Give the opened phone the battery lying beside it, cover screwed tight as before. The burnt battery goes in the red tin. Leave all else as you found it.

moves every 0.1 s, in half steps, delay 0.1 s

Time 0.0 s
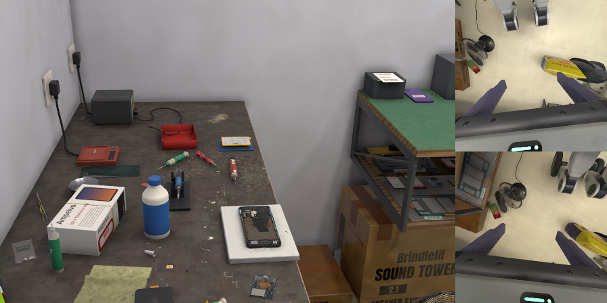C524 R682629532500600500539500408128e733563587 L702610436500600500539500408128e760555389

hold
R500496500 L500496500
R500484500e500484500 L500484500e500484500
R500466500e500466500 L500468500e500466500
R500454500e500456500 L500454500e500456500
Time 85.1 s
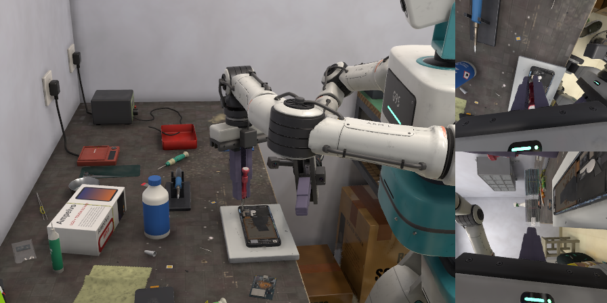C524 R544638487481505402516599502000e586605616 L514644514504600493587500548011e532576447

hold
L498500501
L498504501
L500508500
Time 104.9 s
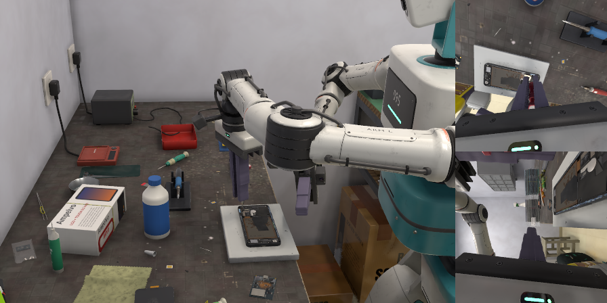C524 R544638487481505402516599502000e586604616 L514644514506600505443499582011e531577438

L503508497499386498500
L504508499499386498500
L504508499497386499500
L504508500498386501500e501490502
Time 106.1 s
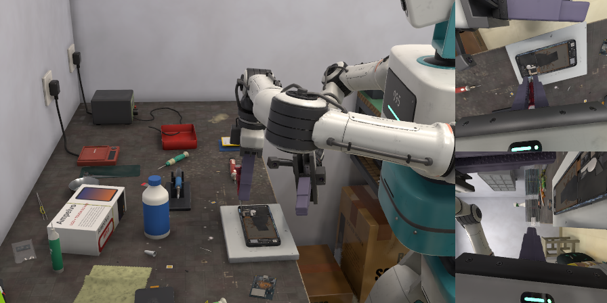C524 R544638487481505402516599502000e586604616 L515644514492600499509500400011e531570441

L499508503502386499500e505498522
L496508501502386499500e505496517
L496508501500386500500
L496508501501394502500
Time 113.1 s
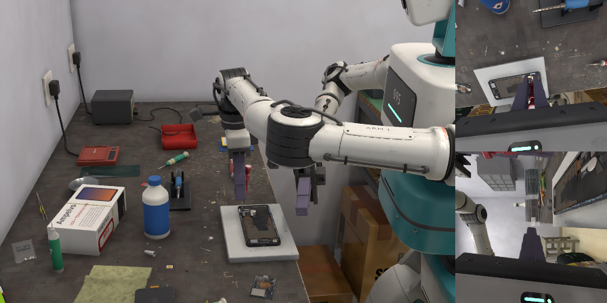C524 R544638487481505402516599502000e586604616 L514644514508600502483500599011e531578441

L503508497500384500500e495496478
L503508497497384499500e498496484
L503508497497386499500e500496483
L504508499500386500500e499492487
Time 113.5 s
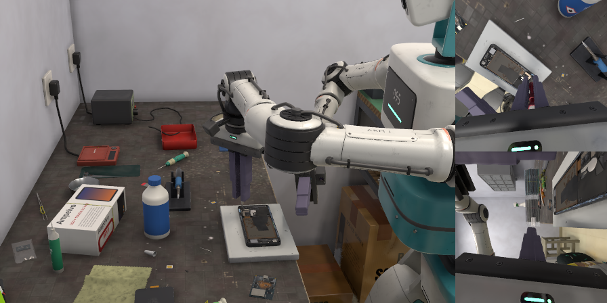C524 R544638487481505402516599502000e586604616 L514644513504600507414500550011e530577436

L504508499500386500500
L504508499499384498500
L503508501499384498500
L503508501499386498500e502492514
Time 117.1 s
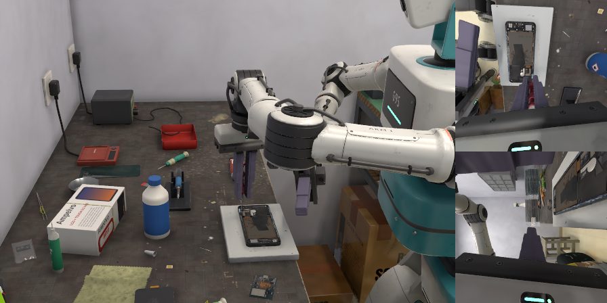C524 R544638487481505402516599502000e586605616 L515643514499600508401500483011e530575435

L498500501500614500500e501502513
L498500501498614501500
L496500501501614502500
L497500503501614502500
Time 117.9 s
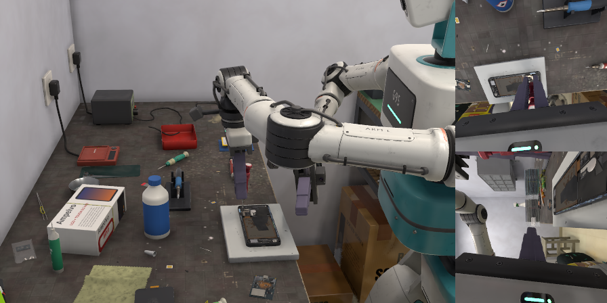C524 R544638487481505402516599502000e586604616 L514644514508600500500500600011e531578442

L501500502500614500500
L501500502500614500500
L501500502502606499500e502498510
L501502502502566499500
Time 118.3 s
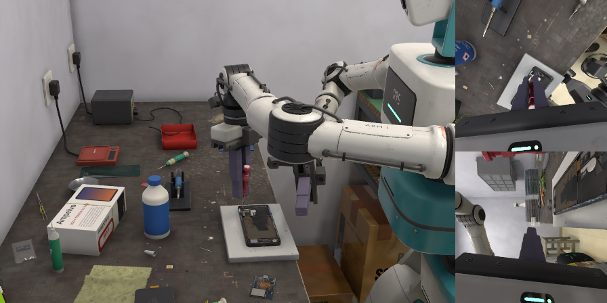C524 R544638487481505402516599502000e586604616 L514644515505600494577500564011e532578447

L503504501500522500500
L500508500
L500508500
L500508500
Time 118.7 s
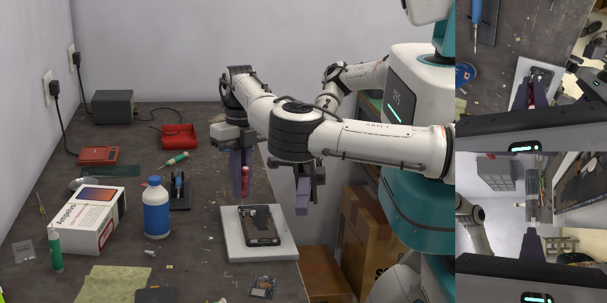C524 R544638487481505402516599502000e586604616 L514644515504600493588500548011e533578447

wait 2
L500502500
L500496500
L499494498
hold
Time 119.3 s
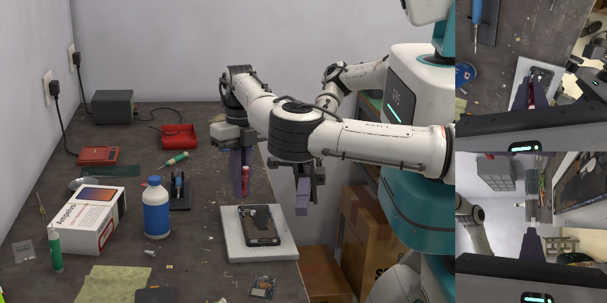C524 R544638487481505402516599502000e586604616 L514644515504600493588500548011e533578448

L500500500
L500504500
L500508500
L500510500
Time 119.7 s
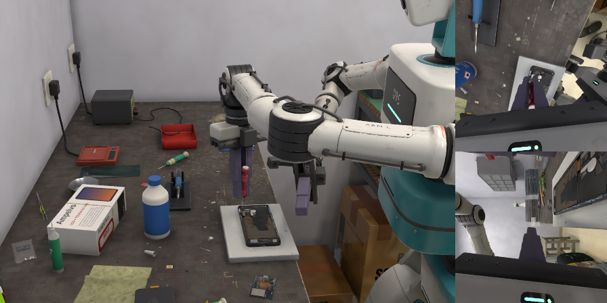C524 R544638487481505402516599502000e586604616 L514644515504600493587500548011e532578447

hold
hold
L500508500500492500500
L497508499500452500500e500502494
L497508499500408500500e498504490
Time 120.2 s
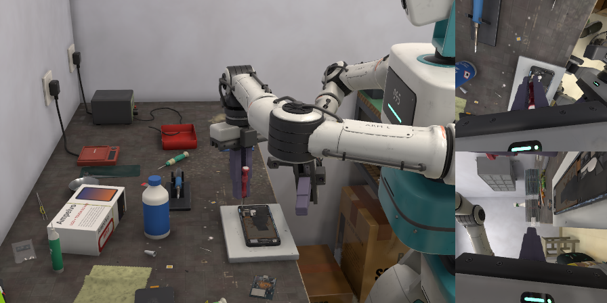C524 R544638487481505402516599502000e586604616 L514644515504600493586500551011e532578447

L497508497500390500500e497504482
L499508496500386500500e495506476
L499508496500386500500e494506474
L499508496498386501500e496504474
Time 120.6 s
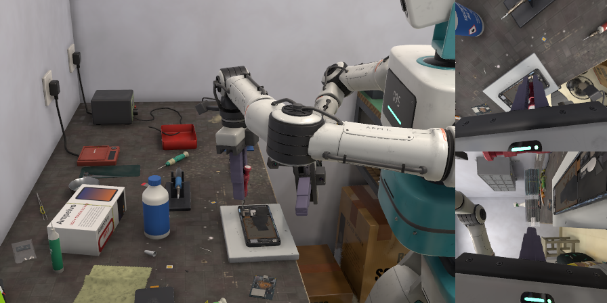C524 R544638487481505402516599502000e586604616 L514644514508600498527500596011e532578444

L500508496498384501500e495502476
L500508496498384501500e496500474
L502508495500386500500e496496474
L503508497500386500500
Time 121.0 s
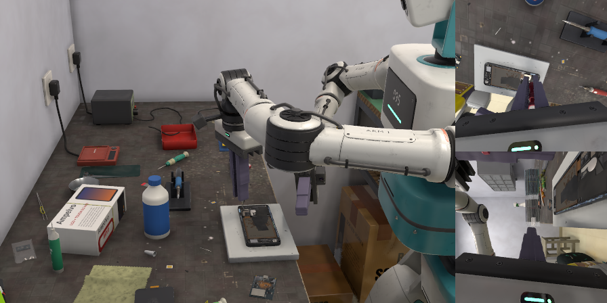C524 R544638487481505402516599502000e586604616 L514644514506600505443500582011e531578438

L503508497497384499500
L504508499497384499500
L504508499499386498500e500492494
L504508499499386498500e500492500
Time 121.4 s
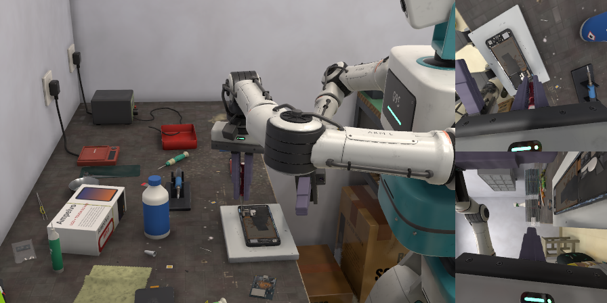C524 R544638487481505402516599502000e586605616 L514644514500600508400499509011e530577435

L504508500499384498500e501490508
L504508500500384500500
L504508500500386500500
L503508503499386498500
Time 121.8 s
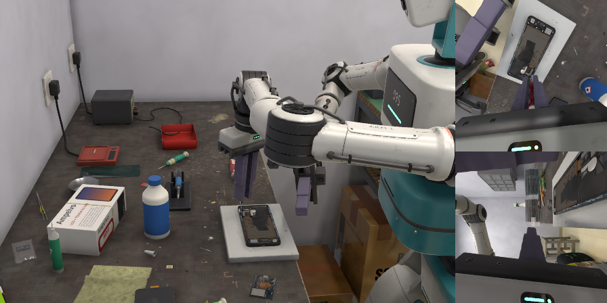C524 R544638487481505402516599502000e586604616 L515644514494600506430500429011e530574435

L501508504499386498500e505494528
L501508504499386498500e505496524
L501508502502384499500e504500520
L501508502502384499500e505498522
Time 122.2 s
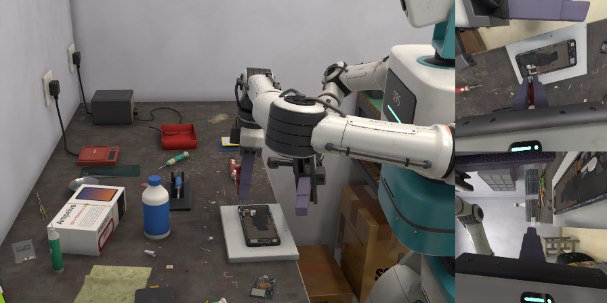C524 R544638487481505402516599502000e586604616 L515644514492600499509499400011e531573441

L499508503500386500500
L499508503500386500500
L498508501500386500500
L498508501502394499500e502502510
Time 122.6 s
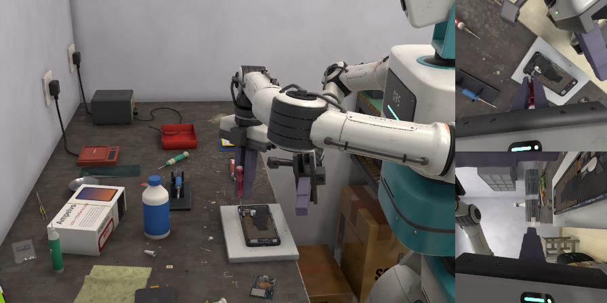C524 R544638487481505402516599502000e586604616 L515644515495600493582500443011e532573446

L498508501501434502500
L500508500501476502500
hold
hold
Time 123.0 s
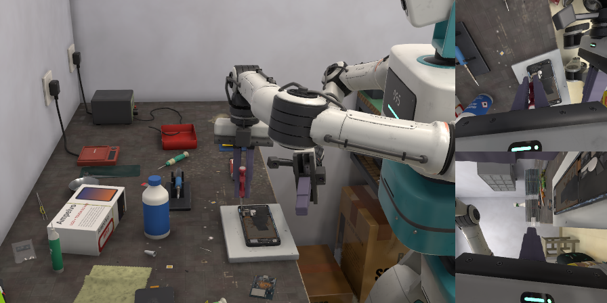C524 R544638487481505402516599502000e586604616 L515644515499600492600501491011e533572448

hold
L500500500
L500494500499508498500
L500494500499548498500
L502498499500590500500
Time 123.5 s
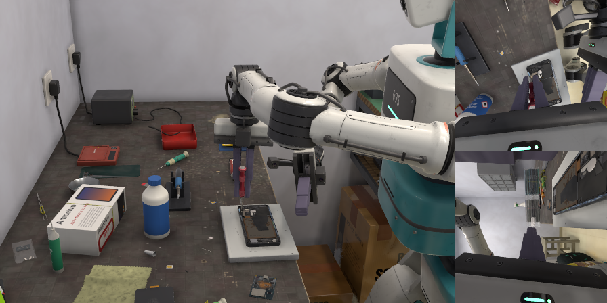C524 R544638487481505402516599502000e586604616 L514644515499600492599500488011e533572447

L503500497500610500500e496496484
L504500499500614500500
L501500497500612500500
L501500497499612498500
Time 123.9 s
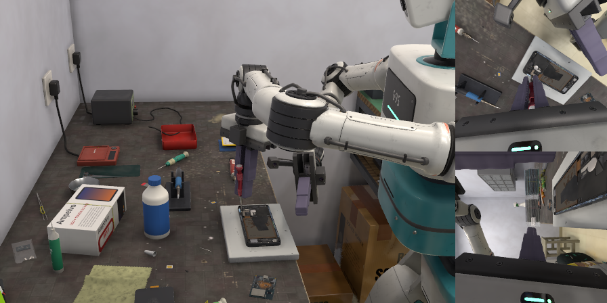C524 R544638487481505402516599502000e586604616 L515643515493600495562500422011e532572444

L501500497499612498500e495502478
L501500497500614500500
L499500496500614500500
L499500498499612498500e497508482
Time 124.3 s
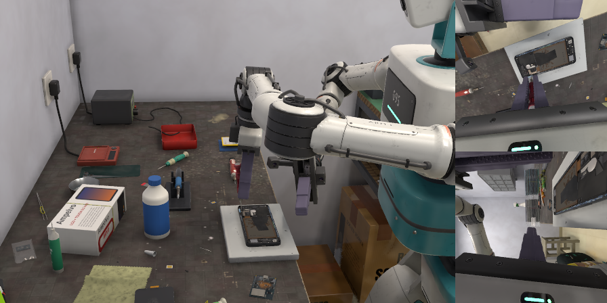C524 R544638487481505402516599502000e586604616 L515643514492600502480500402011e531573438

L499500498500612500500
L497500499500614500500
L497502497500614500500e499508492
L497500499500614500500
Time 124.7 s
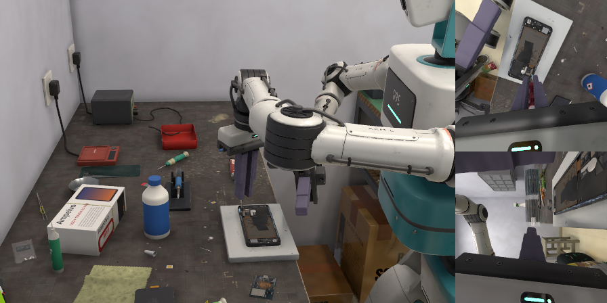C524 R544638487481505402516599502000e586604616 L515643514497600507412501452011e530576435

L496500501501614502500
L498500501500614500500e501506513
L498500501498614501500
L496500501501614502500
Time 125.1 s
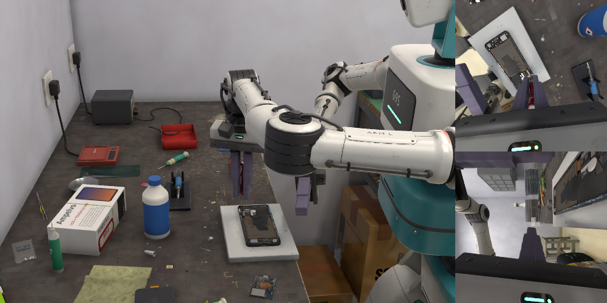C524 R544638487481505402516599502000e586604616 L514643514504600507407501537011e530577436

Re498500501 L497500503501612502500e504502520
L499500503500612500500
L499500503500614500500
L499500503500614500500e505496528
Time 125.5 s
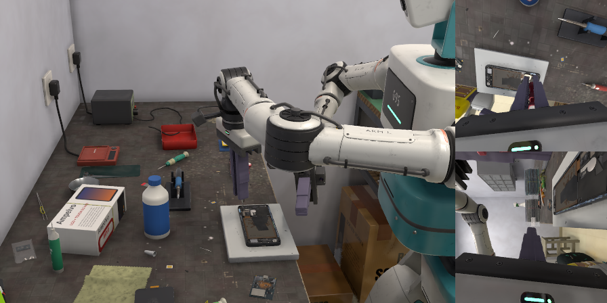C524 R544638487481505402516599502000e586604616 L514643514507600502468500595011e531578441

L499500503500614500500
L501500502500614500500
L501500504500614500500e505496517
L501500502500606500500
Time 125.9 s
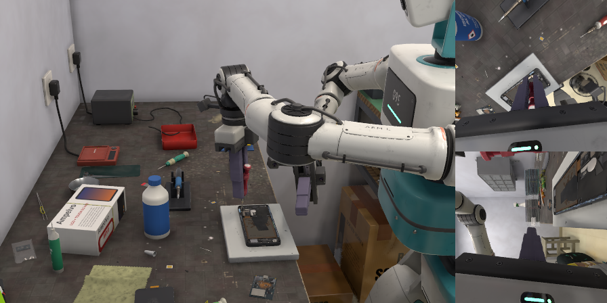C524 R544638487481505402516599502000e586604616 L514643515507600496553500585011e532578446

L501502502500564500500
L500504500502522499500
L500506500
L500508500
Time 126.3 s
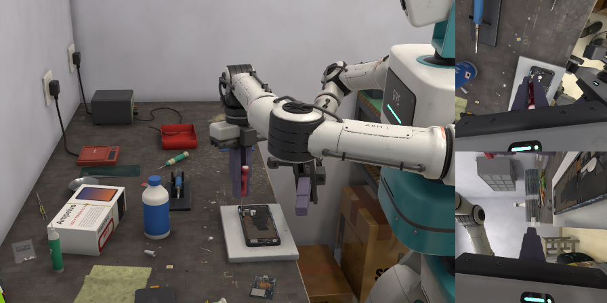C524 R544638487481505402516599502000e586604616 L514644515503600493588500548011e532578447

hold
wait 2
L502502499
L502496499
hold
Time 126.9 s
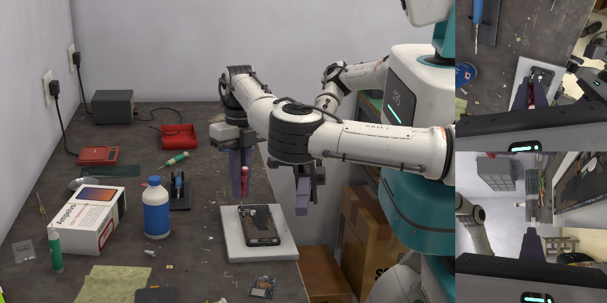C524 R544638487481505402516599502000e586604616 L514644515503600493588500548011e532578447

L501496502
L501500502
L500504500
L500508500
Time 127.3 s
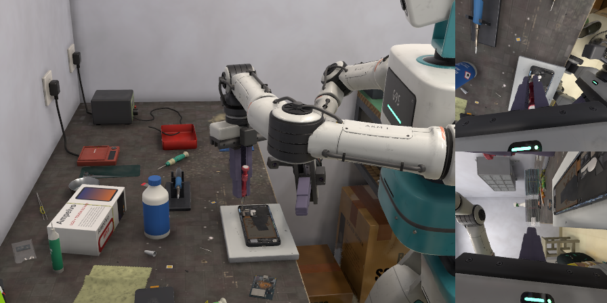C524 R544638487481505402516599502000e586604616 L514644515504600494588500548011e532578447

L500508500
L500508500
hold
hold
L499508498500452500500e498500501
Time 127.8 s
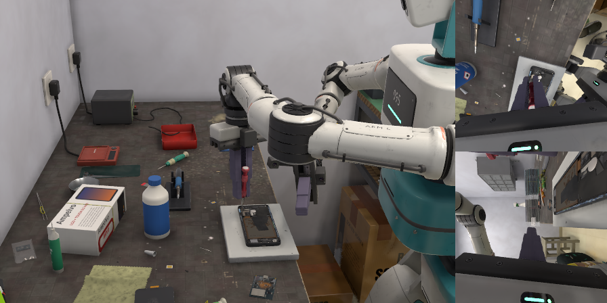C524 R544638487481505402516599502000e586604616 L514644515504600493587500548011e532578447

L499508498500404500500e497500493
L499508496500388500500e495506487
L499508496500386500500e495506478
L499508496500384500500e495502476
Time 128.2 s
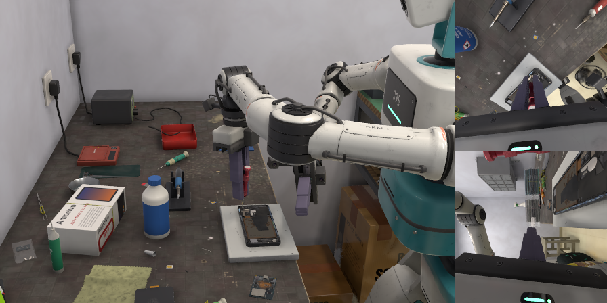C524 R544638487481505402516599502000e586604616 L514644515507600497547500588011e532578445

L500508496500384500500
L500508496500386500500
L501508497499386498500
L503508497497384499500e497500482
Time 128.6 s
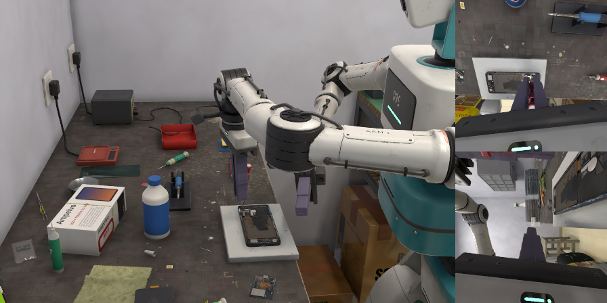C524 R544638487481505402516599502000e586604616 L514644514507600504462499593011e531579439

L503508497497384499500e498494479
L503508497500386500500e498492484
L504508499499386498500
L504508500499386498500
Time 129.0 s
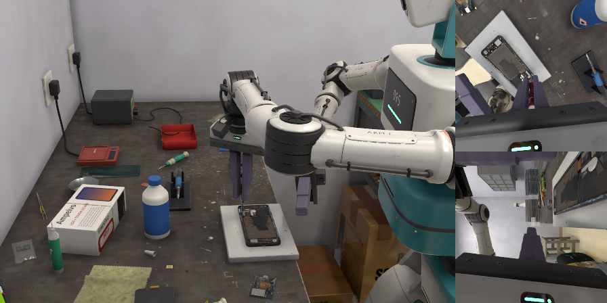C524 R544638487481505402516599502000e586604616 L514644514502600508405499530011e530577435

L504508500499394498500
L503508501500434500500
L502508499499476498500
hold
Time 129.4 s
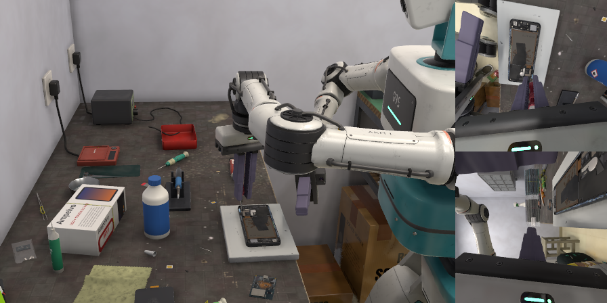C524 R544638487481505402516599502000e586604616 L515644514496600507408499461011e530577435

hold
L502508499500492500500
L503508501500452500500e500492506
L503508501499408498500e502488510
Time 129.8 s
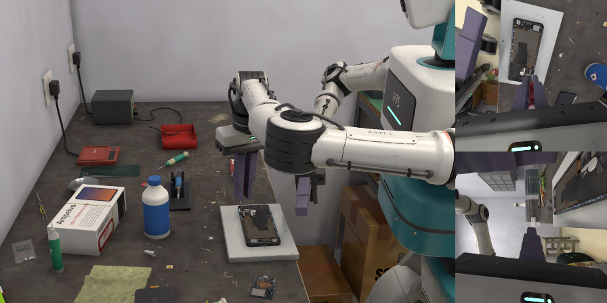C524 R544638487481505402516599502000e586604616 L515644514496600508410500456011e530577435

L503508501499390498500
L503508501500386500500
L501504502500386500500
L501504502500386500500e504494526
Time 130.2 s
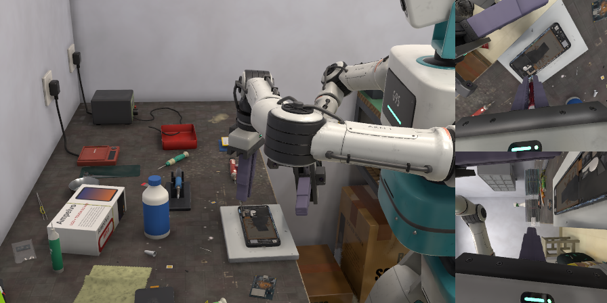C524 R544638487481505402516599502000e586604616 L515645514492600503466500406011e531575438

L499504503500386500500
L499504503500386500500
L499504503500386500500e505502524
L499504503500386500500
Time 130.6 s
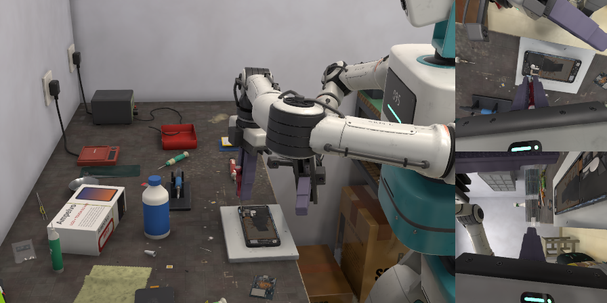C524 R544638487481505402516599502000e586604616 L515645515493600496550500414011e532574443

L498504501500386500500e505498517
L497504499500394500500
L497504499500434500500
hold
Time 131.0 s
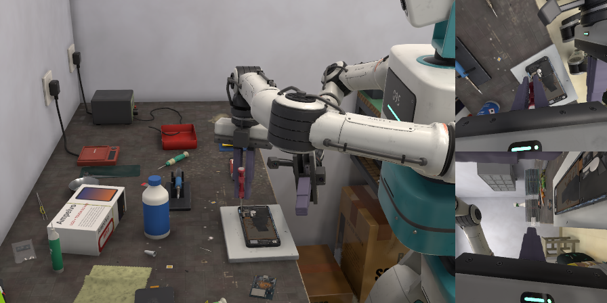C524 R544638487481505402516599502000e586604616 L515645515499600492598500481011e533574447

hold
hold
L500502500500500500500
hold
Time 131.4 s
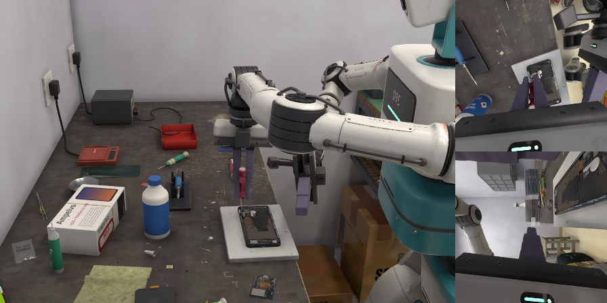C524 R544638487481505402516599502000e586604616 L514645515500600492600500491011e533574448

hold
L500500500
L500498500
L500496500
